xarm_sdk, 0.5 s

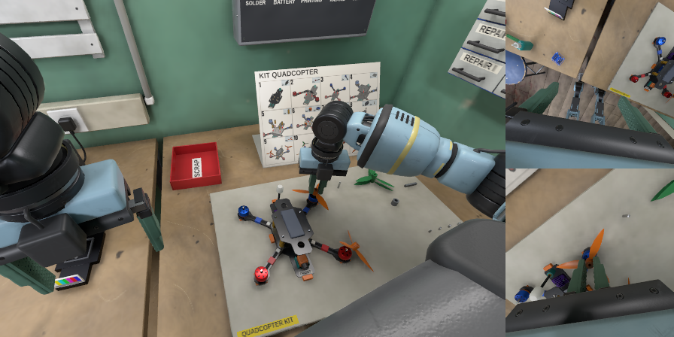R 487 -373 888, 0 -1 -100, -50 -86 1, 14. L 360 68 1097, 0 0 -100, 0 -100 0, 110. Base. Head -25 43. Camera 163 -35 1369, 66 -31 -68, -42 -91 0
right.set_servo_cartesian([486.5, -372.6, 887.7, 179.5, -0.2, -30.1])
right.set_gripper_position(106)
left.set_servo_cartesian([359.8, 68.0, 1096.7, 180.0, -0.1, 0.1])
left.set_gripper_position(850)
base.move(0.0, 0.0, 0.0)
head.move(-24.9, 43.1)

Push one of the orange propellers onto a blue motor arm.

right.set_servo_cartesian([486.5, -372.5, 875.6, 179.6, -0.2, -30.1])
right.set_gripper_position(1)
left.set_servo_cartesian([359.5, 67.9, 1096.9, 180.0, -0.1, 0.1])
base.move(0.1, 0.0, 0.0)
